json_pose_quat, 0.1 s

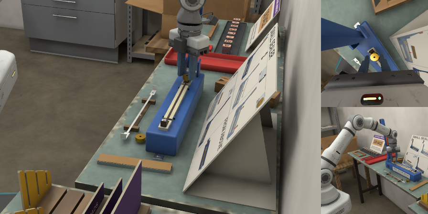R 701 -76 92, 0 0 -100, 63 -78 0, 30. Base. Camera 506 -1198 592, 10 88 -47, 100 -9 4
{"arm": {"position": [0.701, -0.076, 0.092], "rotation": [0.002, -0.942, -0.335, 0.000], "gripper": 0.030}, "base": [0.000, 0.000, 0.000]}

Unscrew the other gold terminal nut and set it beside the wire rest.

{"arm": {"position": [0.700, -0.076, 0.093], "rotation": [0.004, -0.963, -0.268, 0.004], "gripper": 0.021}}
